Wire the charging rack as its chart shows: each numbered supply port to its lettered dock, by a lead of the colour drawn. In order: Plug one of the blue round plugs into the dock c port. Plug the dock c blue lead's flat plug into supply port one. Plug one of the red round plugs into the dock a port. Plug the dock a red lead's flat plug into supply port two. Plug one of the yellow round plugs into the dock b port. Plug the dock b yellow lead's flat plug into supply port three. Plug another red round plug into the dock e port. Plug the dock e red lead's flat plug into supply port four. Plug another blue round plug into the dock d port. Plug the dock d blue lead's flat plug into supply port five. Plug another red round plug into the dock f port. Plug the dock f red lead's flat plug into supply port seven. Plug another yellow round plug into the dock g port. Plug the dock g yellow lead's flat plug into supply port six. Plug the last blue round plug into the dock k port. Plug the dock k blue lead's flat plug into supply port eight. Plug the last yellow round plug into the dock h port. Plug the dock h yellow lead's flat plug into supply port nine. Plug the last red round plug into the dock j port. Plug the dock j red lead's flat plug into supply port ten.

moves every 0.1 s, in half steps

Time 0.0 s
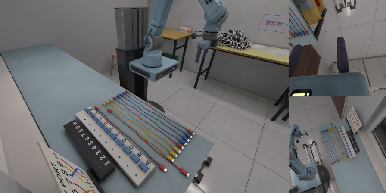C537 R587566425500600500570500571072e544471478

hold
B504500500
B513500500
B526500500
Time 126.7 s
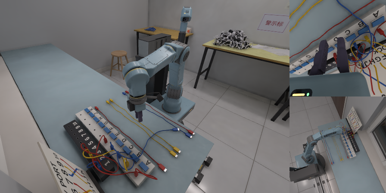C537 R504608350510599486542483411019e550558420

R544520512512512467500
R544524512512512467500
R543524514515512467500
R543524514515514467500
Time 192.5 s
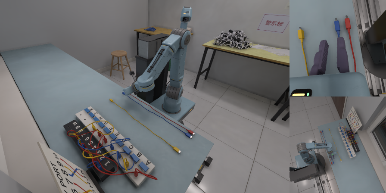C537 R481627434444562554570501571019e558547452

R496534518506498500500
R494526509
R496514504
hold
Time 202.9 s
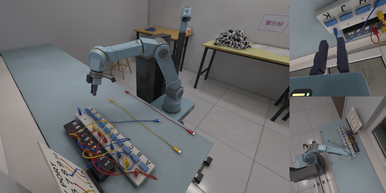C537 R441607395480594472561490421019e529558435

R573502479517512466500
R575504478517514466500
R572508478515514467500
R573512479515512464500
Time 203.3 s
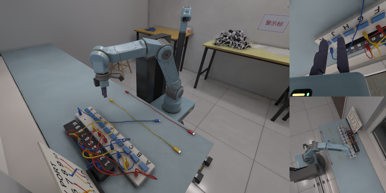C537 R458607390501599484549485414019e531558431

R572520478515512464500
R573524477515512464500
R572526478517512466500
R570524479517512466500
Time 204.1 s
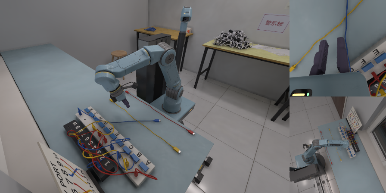C537 R489617381548588501524487404019e533561423

R569522478517512466500
R572522478514512466500
R572522478514512466500
R569520478515512467500
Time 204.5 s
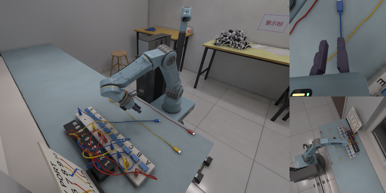C537 R505622377569572504512494401019e534563419

R561526481512510473500
R548534488508508480500
R532536495506504489500
R521532498
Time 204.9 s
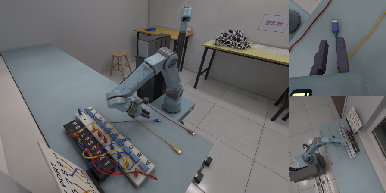C537 R515628374580560505506500400019e535565415

R510520501
R503510500
hold
hold
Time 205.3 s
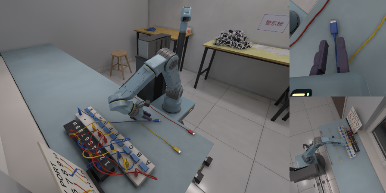C537 R517631374580560505506500400019e535565414

hold
R513504501500502500500
R528510503499504501500
R535514501499506501500
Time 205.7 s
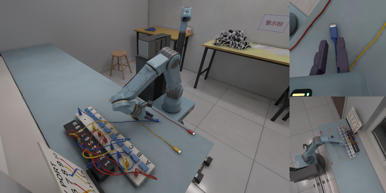C537 R521633374580560503504499400019e538564414

R535518501
R527518501500502500500
R514516500
R507514501
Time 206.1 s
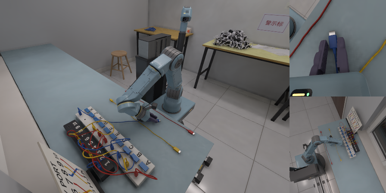C537 R526637374580560501502499400019e541563414

R506512500
R503506500
hold
hold
R501502499500500500491
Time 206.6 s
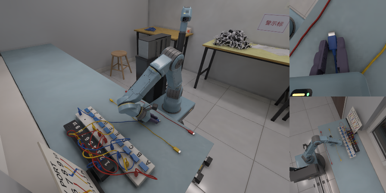C537 R526637374580560501502499400019e542563413

R501502499500500500491
R501502499500500500491
R500502500500500500492
R500502500500500500492
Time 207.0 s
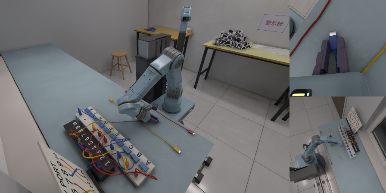C537 R526637374580560501502499400015e542563413

R500502500500500500492
R500498500
R500492500
R499478499499500501500
R491466497499498504500
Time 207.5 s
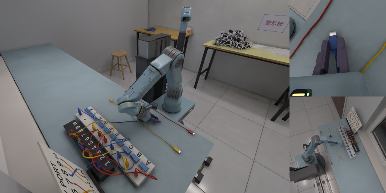C537 R526635374580561501502499400015e542563414

R474458495494494511500
R455454489492492520500
R440452484489490526500
R432450481488488530500
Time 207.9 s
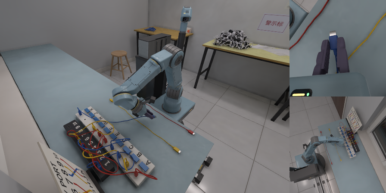C537 R517625372571571502508494401015e541561417

R428450482486486531500
R428452482485486533500
R426452481485488533500
R426450478485488533500
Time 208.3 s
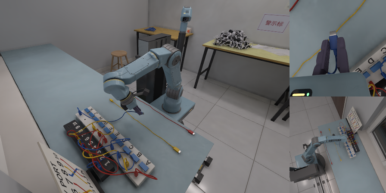C537 R501614368551586500521487403015e539562418

R425452480486488531500
R425456480486486531500
R423466478486486531500
R418480475485488533500
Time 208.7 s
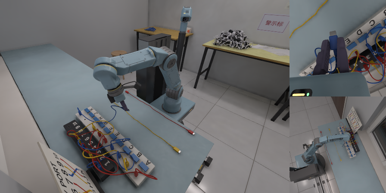C537 R485604364529595494534484407015e533565416

R411492474485488533500
R411498474485488533500
R408502474485486533500
R408502474485486533500
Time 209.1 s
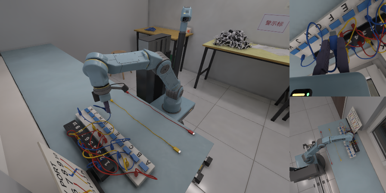C537 R465603358506599486547484413015e525571413

R406502473485488533500
R409502473485488533500
R409502473485488533500
R408500471485488533500
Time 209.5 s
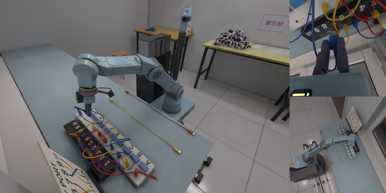C537 R445603352484595475559488420015e516578411

R415506473485488533500
R426518478485486533500
R449532484485488530500
R473548490488490527500
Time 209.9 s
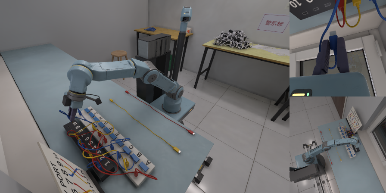C537 R430605348468588464568495427015e512580411

R491556494490492521500
R499556499493496513500
R500550500496498507500
R501538499
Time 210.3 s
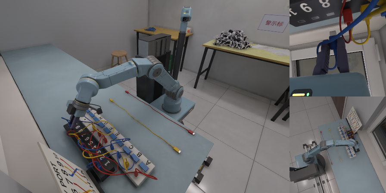C537 R428618347458580457572500430015e517575413

R501522499
R501510501
hold
R500500500
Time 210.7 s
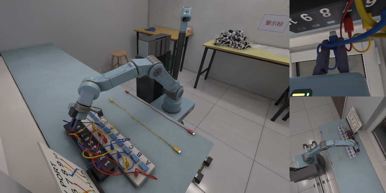C537 R428621347458580456572500430015e518575413

hold
hold
R499508501
R497516500503500500500
R497520500
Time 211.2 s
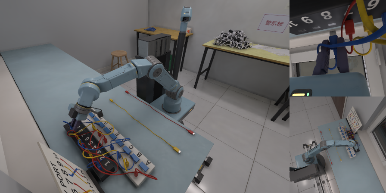C537 R428622347458580457572500430015e517576413

R499520499
R500518500
R500518500
R500518500
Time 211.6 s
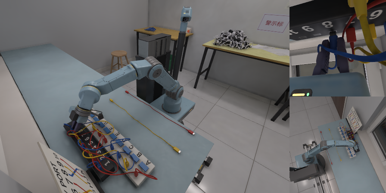C537 R427626347458580457572501430015e517576413

R500524500
R500528500
R500530500
R500522500
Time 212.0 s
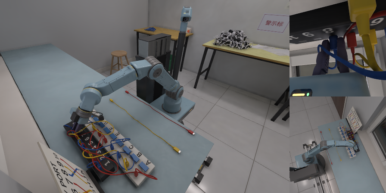C537 R428628347457579456572501431015e517576413

hold
hold
R500510500
R500500500
R500496500
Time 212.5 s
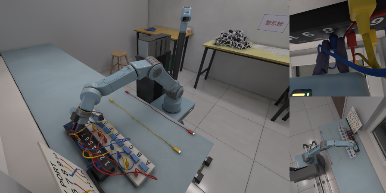C537 R428628347458580457572501430015e517576413

hold
hold
R500496500500500500510
R500496500500500500504
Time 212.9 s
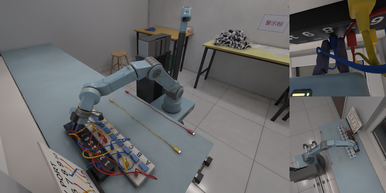C537 R428627347458580457572500430016e517576412

hold
hold
hold
R501502501
R504498504
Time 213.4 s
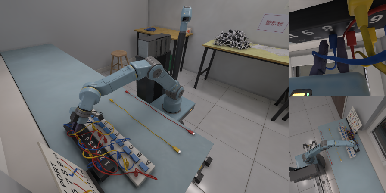C537 R428627347458580457572500430019e517576412

R507488507
R516470515
R526452525
R530442529503498500500
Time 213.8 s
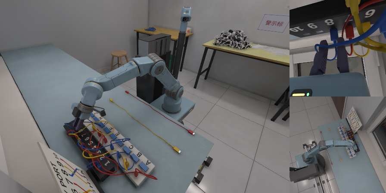C537 R431621350458580457572500430019e521571416

R530444529511492500500
R526454528520486500500
R523460525525482500500
R521468524528480500500
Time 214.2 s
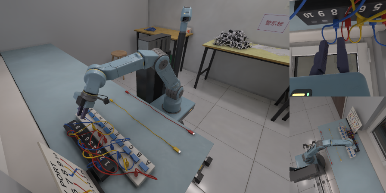C537 R437610357462585465578509438019e525567419

R520476528530478501500
R519486535531478500500
R520496539531478500500
R520502542528478500500
